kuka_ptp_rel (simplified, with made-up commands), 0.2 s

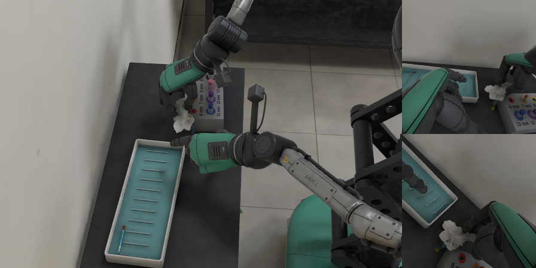R joints 98 13 -115 85 -124 52 -100, 549 52 63, 1 0 -100, 98 21 1, 8, tips 11 30 125, 24 53 126, 6 51 127, -10 43 56, -22 42 51. L joints 46 72 -69 123 23 -30 111, 481 153 87, 21 -68 -70, -96 -29 0, 72, tips 15 12 123, 15 -106 124, 7 -43 74, -10 -40 66, -22 -39 59. Torso joints 307. Base. Camera 385 898 960, 9 -65 -75, -99 -13 0

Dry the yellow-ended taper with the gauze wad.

R: PTP_REL {A1 -0.02, A2 -0.17, A3 0.00, A4 0.61, A5 -0.43, A6 0.45, A7 0.80}
R: GRIP(0.0)
L: GRIP(71.6)
